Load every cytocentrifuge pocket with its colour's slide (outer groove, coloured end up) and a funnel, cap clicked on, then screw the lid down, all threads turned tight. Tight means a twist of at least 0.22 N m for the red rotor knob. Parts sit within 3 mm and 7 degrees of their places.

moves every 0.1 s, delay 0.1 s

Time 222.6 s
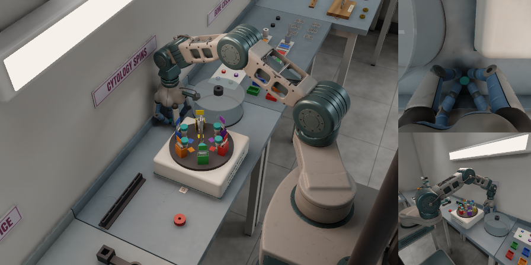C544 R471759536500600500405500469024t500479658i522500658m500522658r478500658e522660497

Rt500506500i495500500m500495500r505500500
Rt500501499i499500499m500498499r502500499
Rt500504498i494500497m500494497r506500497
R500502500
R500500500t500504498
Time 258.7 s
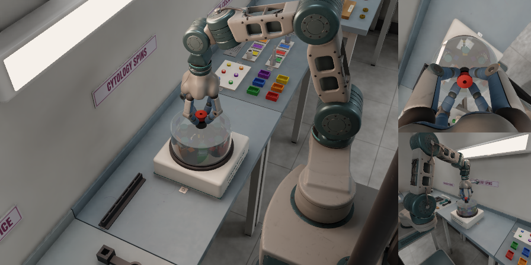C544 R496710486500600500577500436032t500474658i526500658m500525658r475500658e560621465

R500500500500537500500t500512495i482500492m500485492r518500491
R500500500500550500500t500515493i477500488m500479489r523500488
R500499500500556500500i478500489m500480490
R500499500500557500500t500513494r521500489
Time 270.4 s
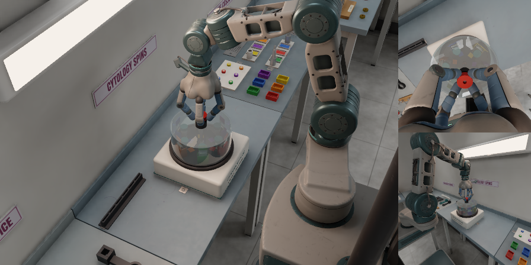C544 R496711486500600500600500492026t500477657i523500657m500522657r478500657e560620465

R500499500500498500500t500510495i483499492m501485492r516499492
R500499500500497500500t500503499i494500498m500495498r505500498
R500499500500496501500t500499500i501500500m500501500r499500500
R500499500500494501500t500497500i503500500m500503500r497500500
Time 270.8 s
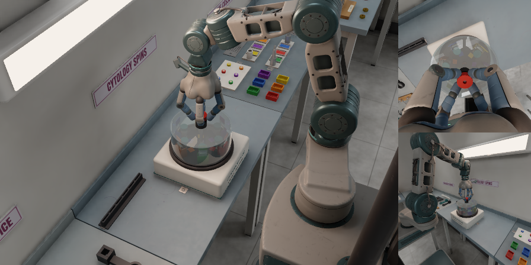C544 R496711486500600500600500494028t500476657i524500657m500523657r477500657e560620465

R500500500500486500500t500496500i504500500m500504500r496500500
R500500500500477500500
R500500500500462500500
R500500500500450500500t500499500m500502500r498500500
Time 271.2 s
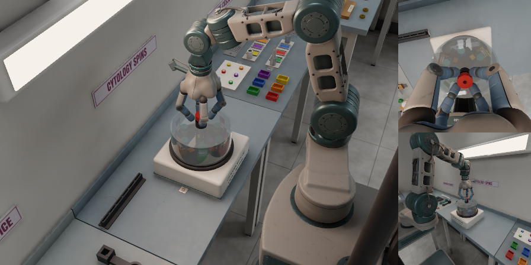C544 R496711486500600500598500520036t500472657i528500658m500527657r473500657e560620465

R500500500500445500500t500499500i501500500r498500500e502502500
R500500500500444500500t500499500r498500500
R501500500500443500500t500499500i501500500m500501500
R499500500500443500500r499500500
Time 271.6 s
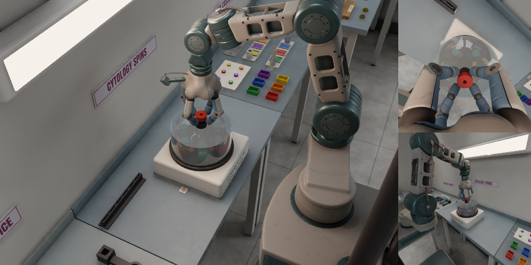C544 R496711486500600500554500584038t500471657i529500658m500529657r471500657e560620465

R499500500500443500500
R500500500500443500500
R501500500500444500500
R500500500500444500500
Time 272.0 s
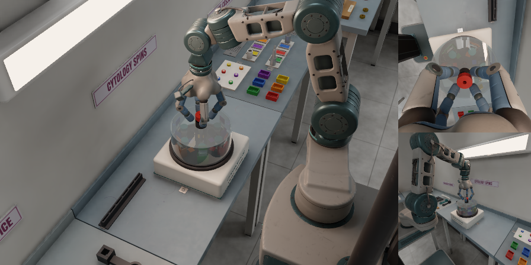C544 R496711486500600500474500596039t500471657i529500658m500529657r471500657e560620465

R500500500500443500500
R500500500500443500500e502502500
R500500500500443500500
R500500500500443500500
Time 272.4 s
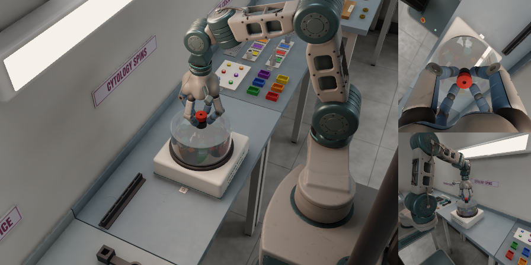C544 R496711487500600499411500546039t500471657i529500658m500529657r471500657e560620465

R499500500500444500500
R500500500500444500500
R501499500501443500500
R500500500501443500500
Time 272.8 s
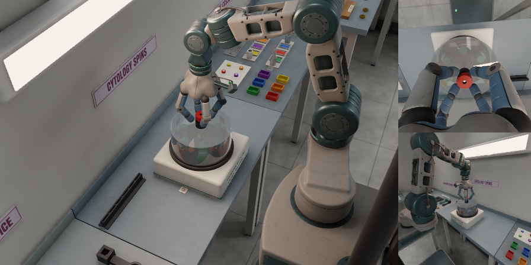C544 R496711487500600499406500466039t500471657i529500658m500529657r471500657e560620465

R499500499500443500500
R500500500500444500500
R500500500500444500500e502503500
R500500500500443500500
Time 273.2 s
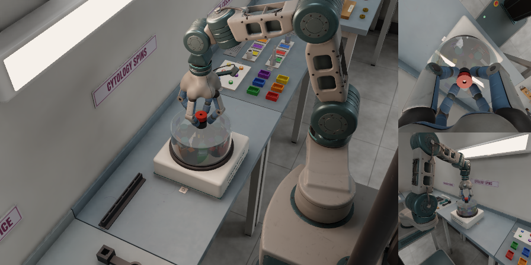C544 R496711487500600500461500408039t500471657i529500658m500529657r471500657e560620465

R501500500500443500500
R500500500500443500500
R499500500500444500500
R500499500500446500500
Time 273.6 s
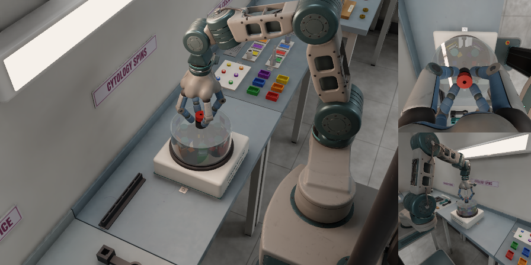C544 R496711487501600500533499405039t500471657i529500658m500529657r471500657e560621465

R500500500500460500500
R500500500500476501500
R500500500500489501500
hold
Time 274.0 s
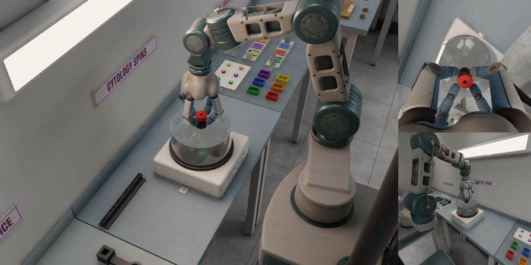C544 R496711487500600500581500441039t500471657i529500658m500529657r471500657e560620465

hold
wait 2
R500500500500501500500t500504500i495500500m500496500r505500500
R500500500500502500500
R500500500500504500500t500504500i494500500m500496500r505500500
